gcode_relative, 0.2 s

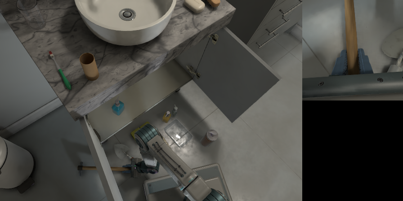R 361 304 30, 19 74 -64, 97 -24 1, 21. Camera 128 266 1496, 41 -15 -90, -24 -97 5

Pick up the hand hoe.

G91 G1 X-0.2 Y-3.6 Z22.4 A0.0 B0.0 C0.0 S0.0
